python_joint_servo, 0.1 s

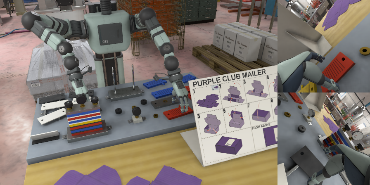R joints 126 42 38 111 33 14 -39, 537 -217 63, 0 0 -100, 98 18 0, 81, tips 12 -11 103, 20 89 104, 5 89 105, -8 33 56. L joints 114 -11 -17 69 -10 -9 22, 684 202 44, 0 0 -100, -99 -13 0, 78, tips 13 7 104, 20 -84 105, 5 -84 105, -8 -34 55. Torso joints 668. Base. Camera 1526 -210 648, -84 22 -49, 28 96 -4
right.servo_j([2.192, 0.734, 0.658, 1.939, 0.583, 0.249, -0.676])
right.gripper.move(0.081)
right.move_thumb(0.012, -0.011, 0.103)
right.move_index(0.020, 0.089, 0.104)
right.move_middle(0.005, 0.089, 0.105)
right.move_ring(-0.008, 0.033, 0.056)
left.servo_j([1.994, -0.188, -0.290, 1.198, -0.168, -0.161, 0.379])
left.gripper.move(0.078)
left.move_thumb(0.013, 0.007, 0.104)
left.move_index(0.020, -0.084, 0.105)
left.move_middle(0.005, -0.084, 0.105)
left.move_ring(-0.008, -0.034, 0.055)
torso.move(0.668)
base.move(0.000, 0.000, 0.000)

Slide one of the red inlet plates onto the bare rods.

right.move_thumb(0.013, -0.011, 0.103)
right.move_index(0.020, 0.089, 0.105)
right.move_middle(0.005, 0.090, 0.105)
left.servo_j([1.948, -0.193, -0.289, 1.181, -0.147, -0.137, 0.381])
left.gripper.move(0.070)
left.move_thumb(0.013, 0.002, 0.104)
left.move_index(0.020, -0.079, 0.105)
left.move_middle(0.005, -0.080, 0.105)
